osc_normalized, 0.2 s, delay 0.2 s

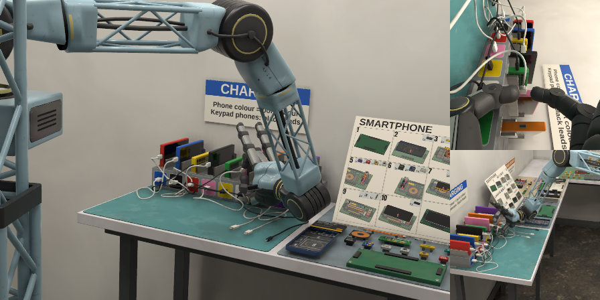R 733 -417 101, 78 63 3, -1 -3 100, 15, tips 0 -20 158, 30 125 157, 0 18 160, -30 125 157. Camera -938 -542 495, 97 10 -20, 12 -99 5

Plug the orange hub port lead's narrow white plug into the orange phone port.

[-0.021, -0.012, -0.001, 0.000, 0.000, 0.000, 0.80, 0.000, 0.000, 0.000, 0.000, 0.000, 0.000, 0.000, 0.000, 0.000, 0.000, 0.000, 0.000]
